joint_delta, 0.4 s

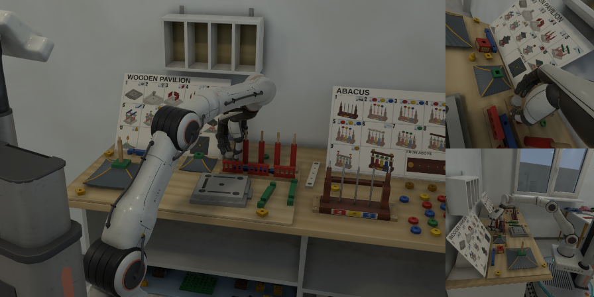R joints 3 35 60 11 83 -95, 758 90 60, 0 0 -100, 50 87 0, 43, tips 21 34 177, 34 97 179, 9 99 178, -14 57 94, -31 56 85. Torso joints 185. Base. Camera -636 -694 751, 79 46 -39, 51 -86 1

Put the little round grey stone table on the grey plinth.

R501498505503495498484t500507500i500491499m500492500r500500500l500500500
